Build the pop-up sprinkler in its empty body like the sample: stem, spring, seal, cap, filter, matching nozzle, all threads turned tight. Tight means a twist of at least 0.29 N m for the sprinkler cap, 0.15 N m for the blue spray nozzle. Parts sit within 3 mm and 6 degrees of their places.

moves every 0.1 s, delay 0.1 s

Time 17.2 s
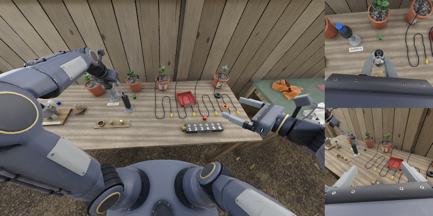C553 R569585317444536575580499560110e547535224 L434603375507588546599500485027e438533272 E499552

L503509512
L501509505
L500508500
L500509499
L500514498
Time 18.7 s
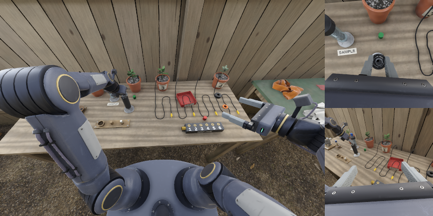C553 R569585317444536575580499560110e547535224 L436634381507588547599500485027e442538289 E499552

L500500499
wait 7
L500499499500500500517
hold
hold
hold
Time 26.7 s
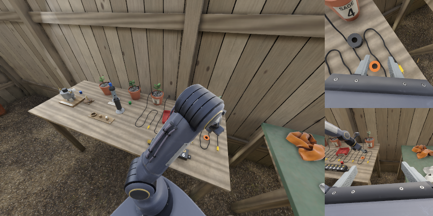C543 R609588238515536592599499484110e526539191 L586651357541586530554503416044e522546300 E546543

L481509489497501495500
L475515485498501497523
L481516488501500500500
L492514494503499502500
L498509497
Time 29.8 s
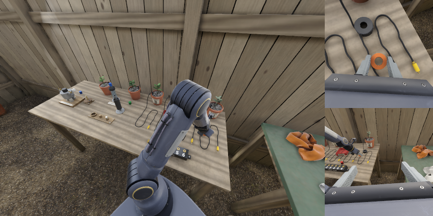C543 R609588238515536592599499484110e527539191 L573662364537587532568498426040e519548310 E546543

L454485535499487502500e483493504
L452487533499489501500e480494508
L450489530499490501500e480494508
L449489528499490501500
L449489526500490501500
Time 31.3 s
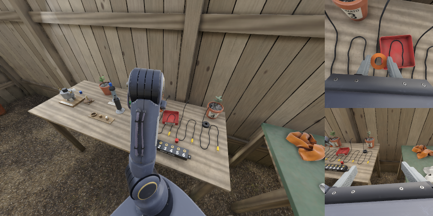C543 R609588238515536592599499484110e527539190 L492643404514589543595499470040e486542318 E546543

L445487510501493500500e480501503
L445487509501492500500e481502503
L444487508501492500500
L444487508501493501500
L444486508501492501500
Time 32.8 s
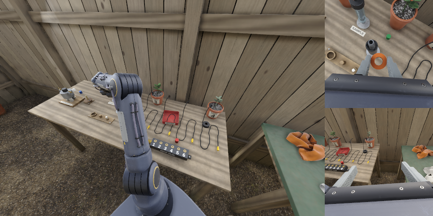C543 R609587238515536592599499484110e527539190 L411624417495585552599500511040e468553334 E546543

hold
hold
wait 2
L502499499
hold
hold
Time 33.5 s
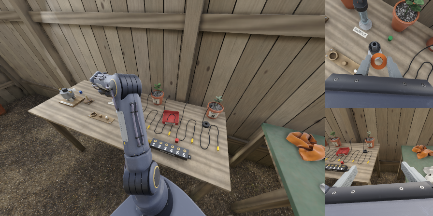C543 R609587238516536592599499484110e527539190 L410623418494585552599500511040e468553334 E546543

hold
L495499509
L490499520500499500500
L487502526
L488505526
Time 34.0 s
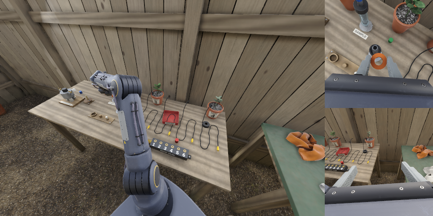C543 R609587238516536592599499484110e527539190 L408623422494585552599500512040e467557338 E546543

L492507517
L497509507
L499508501
L500508499
L500512498
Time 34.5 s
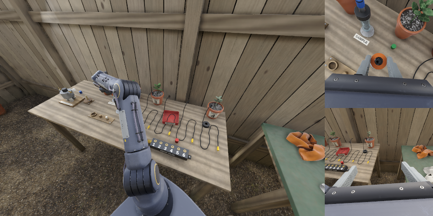C543 R609587238516536592599499484110e527539190 L405628430494585552599500512040e463565345 E546543

L500515499
L501517499
L501519498
L501520498
L500516499
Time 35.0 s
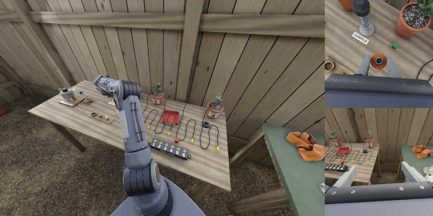C543 R609588238516536592599499484110e527539191 L404635430494585553599500512040e463566346 E546543

L500511499
hold
hold
L500502498
L500500498499500500510
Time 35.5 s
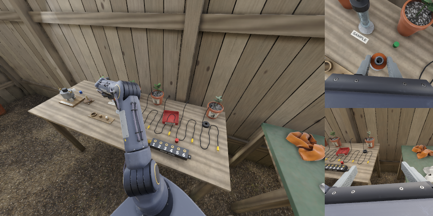C543 R609588238516536592599499484110e527539191 L404638430494585553599500512040e463567347 E546543

L500500499499500500507
hold
hold
hold
hold
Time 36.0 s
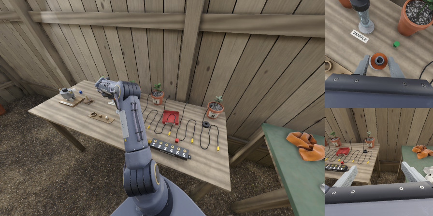C543 R609587238516536592599499484110e527539190 L404638430494585552599500512047e463568347 E546543

L501497499
L501492500
L500487502
L500489501
hold
hold
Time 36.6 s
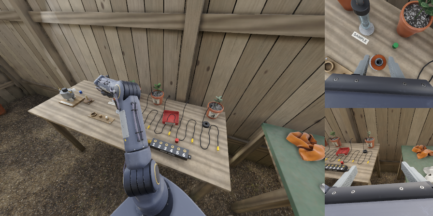C543 R609587238516536592599499484110e527539190 L404635430494585552599500512047e463567347 E546543

L500499499500500500479
hold
hold
L501499499
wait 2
L500499499
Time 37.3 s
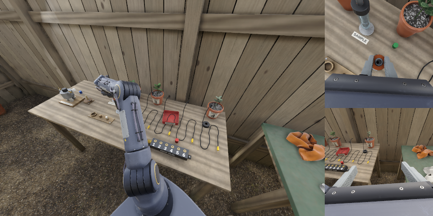C543 R609587238516536592599499484110e527539190 L405635430494585552599500512026e463567347 E546543

L500504499
L500508499
L501511499
L501512499
L501511499
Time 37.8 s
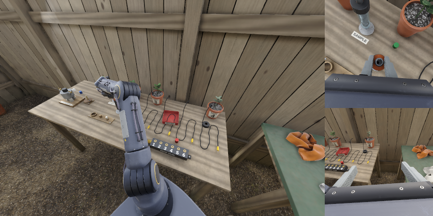C543 R609588238516536592599499484110e527539191 L404637431493585553599500512026e463568347 E546543

hold
hold
L501504499498500499506
L501498498
L501489493
L502478487
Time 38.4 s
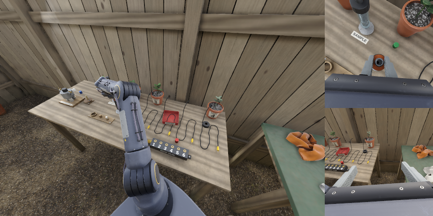C543 R609587238516536592599499484110e527539190 L405637430494585552599500512026e463567346 E546543

L503471482500501501500
L504469481499502501500
L508475483497507503500
L514482485495513505503
L525488486493516506500
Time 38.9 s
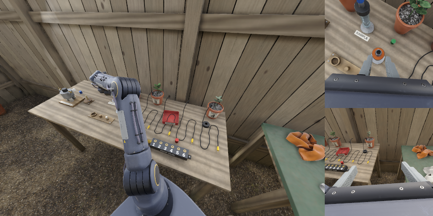C543 R609587238516536592599499484110e527539190 L407624423494586551600502507032e465558340 E546543

L535491487493517506506
L546495488494517506500e520482483
L552498487494516506504
L555501488494515505500
L555502489495514504504
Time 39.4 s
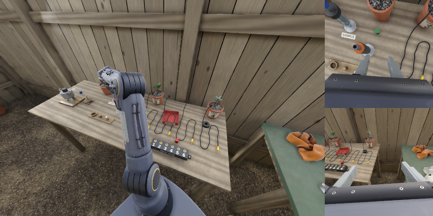C543 R609588238516536592599499484110e527539190 L429621415498591541596513474045e475548328 E546543

L557504490495513504500
L556505489495512503504
L557506490496512503500
L555506490497511503503
L555507490497511503500
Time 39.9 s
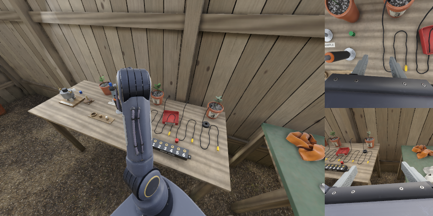C543 R609588238516536592599499484110e527539190 L456623411501594534587516453053e480543321 E546543

L556508490496510502504
L556508491496510502500
L555508491497510502503
L554508490497510502500
L555509490497510502503
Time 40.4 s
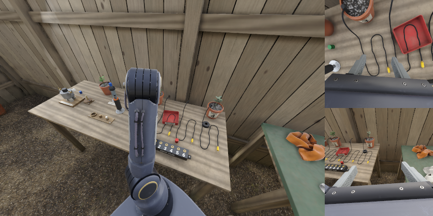C543 R609588238516536592599499484110e527539190 L486628406502596528575517436063e488541317 E546543

L555510491497510502500
L554510491497510502504
L553510490497510502500
L553510490497510501503
L555510490497510501500
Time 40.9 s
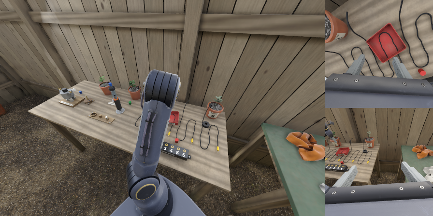C543 R609588238516536592599499484110e527539190 L515633401502598522561516423070e501544318 E546543

L553511490497510502504
L553512490497511502500
L552512489497511501504
L553512489497511501500
L553513489497512501500
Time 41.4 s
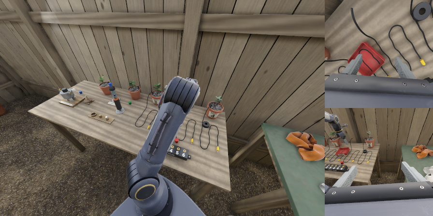C543 R609588238516536592599499484110e527539190 L544640396502599516544513411081e516551319 E546543

L552515490497512501500
L552516489496513502500
L551517489496514502500
L549519489496516501500
L542520490495518501500
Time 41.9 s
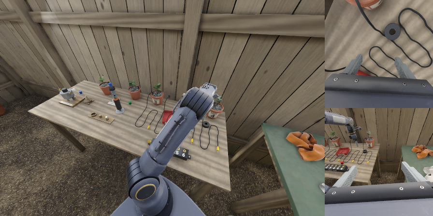C543 R608588238516536592599499484110e526539190 L572648390501600509522508403081e531564323 E546543

L533520491495518501500
L519516495496514501500
L509511497497510501500
L501504499498505500500
L499501499
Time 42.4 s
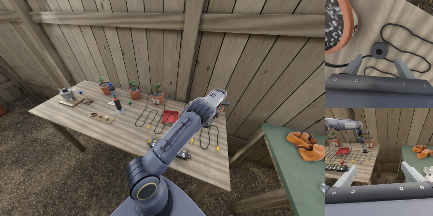C543 R608588238516536592599499484110e526539190 L587658386500600500494500400081e538578328 E546543

hold
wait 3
L499499500
L498499500
hold
hold
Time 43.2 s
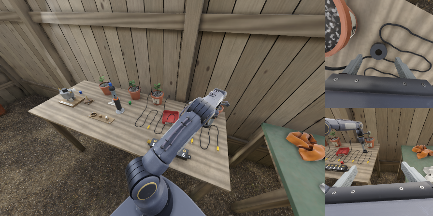C543 R608588238515536592599499484110e526539190 L587658386500600499493499400081e538578329 E546543

L499499500
hold
L499505500
L500514500
L500523500
L500528499501501500500
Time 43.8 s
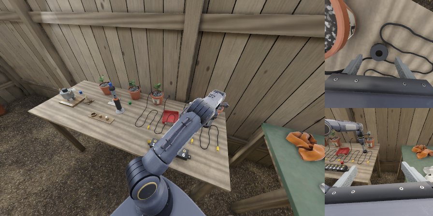C543 R608588238516536592599499484110e526539190 L587662386500600499493499400081e539579329 E546543

L499525499
L499519499
L499511500
hold
hold
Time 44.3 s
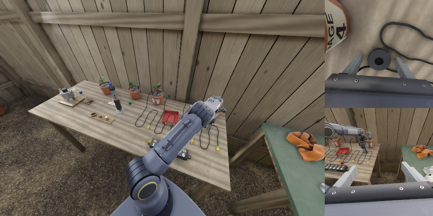C543 R608588238515536592599499484110e526539190 L587673386500600500492500400081e541584330 E546543

hold
L500499500500500500465
hold
hold
hold
hold
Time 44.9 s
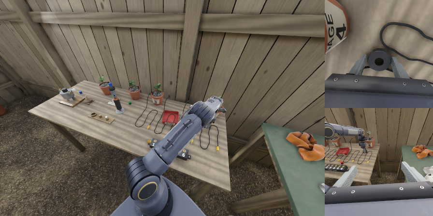C543 R608588238515536592599499484110e526539190 L587673386500600500492500400055e541584330 E546543

hold
L499494499500499499500
L500485499501498497500
L502472498502497495500
L505460495502495492500
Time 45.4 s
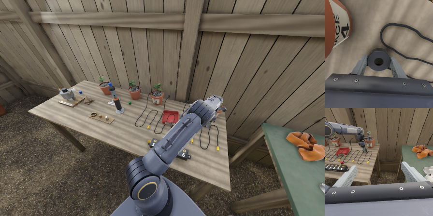C543 R608588238515536592599499484110e526539190 L588667386504600502495502400055e539579329 E546543

L508452490503494489500
L509449487503493489500
L510451484503494490500
L510451482503494491500
L508453480504495492500
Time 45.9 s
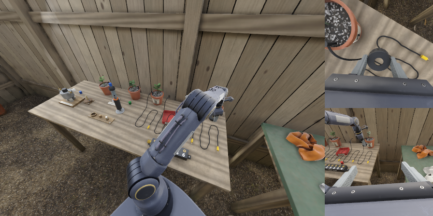C543 R608588238515536592599499484110e526539190 L593641379522597508507507401055e530560319 E546543

L507453480504496492500
L505459483504497494500
L504468488503497497500
L502481493502498499500
hold
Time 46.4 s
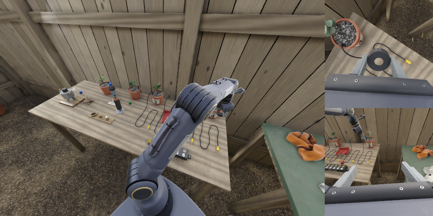C543 R609588238515536592599499484110e527539191 L596623372530594516514512402055e524551310 E546543

hold
L498499500
hold
B499501500
B498505500
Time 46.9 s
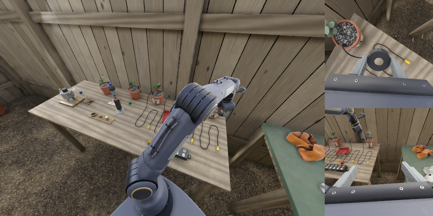C543 R609588238515536592599499484110e526539190 L596622372530594516514512402055e523550309 E546543

B496510500
L498499500500500499500 B493515500
B490521500
B488526500
B486531500
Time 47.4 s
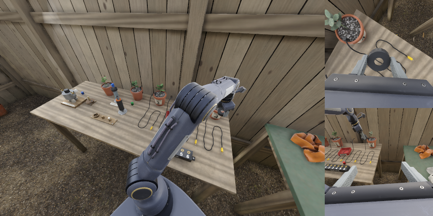C543 R608588238515536592599499484110e527539190 L596622372530594516514513402055e524550308 E546543

B484535500
B481540500
B479544500
B478548500
B477552500
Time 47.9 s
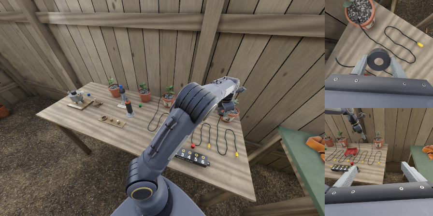C543 R608588238515536592599499484110e529539190 L596622371530594516514512402055e526550308 E546543

B474556500
B472560500
B472561500
B472562500
B471564500
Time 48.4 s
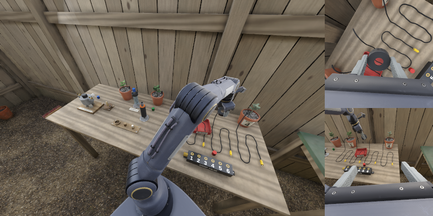C543 R609588238516536592599499484110e527539190 L596622372530594516514512402055e523550309 E546543

B469567500
L498499500 B468569500
B468569500
B469568500
B468569499
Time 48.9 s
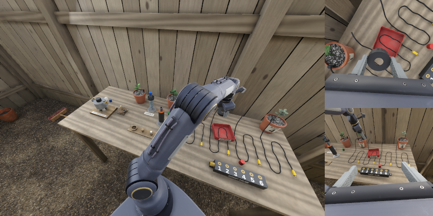C543 R608588238515536592599499484110e526539191 L596622372530594516514512402055e523550309 E546543

B470566500
B469567500
B470565500
B471562500
B472561500
